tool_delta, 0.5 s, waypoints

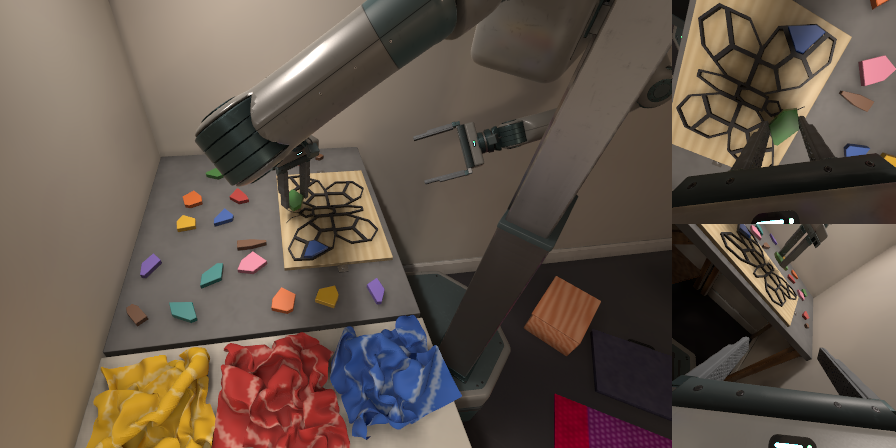R 299 634 959, -91 41 3, -27 -66 71, 128. L -79 639 760, 0 100 0, -72 0 -70, 53. Base. Camera 691, 3 69 72, 100 -5 0

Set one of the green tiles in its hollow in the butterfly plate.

R500500500 L535364499500500505493 B500500500
